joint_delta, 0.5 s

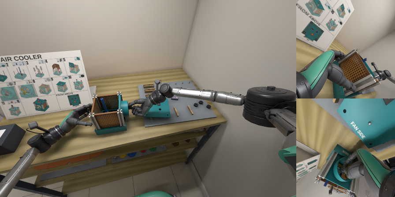R joints 68 42 -90 82 129 -40 104, 521 -15 91, 10 99 1, -1 1 -100, 0, tips 16 42 122, 17 48 124, 7 45 64, -10 42 56, -22 42 52. L joints 15 33 -19 72 138 -50 -18, 520 163 84, -1 -100 -1, -100 1 0, 96, tips 15 14 122, 22 -107 123, 4 -108 125, -13 -108 121, -28 -105 102. Torso joints 311. Base. Head -14 41. Camera 108 -20 550, 69 -18 -70, -23 -97 1

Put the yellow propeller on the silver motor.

R498501499501499501498514t499486503i497518502m500499509r500498508l501498508 L500500500499500499500500t500500500i500500500m500500500r500500501l500500500 B500500500 E500500
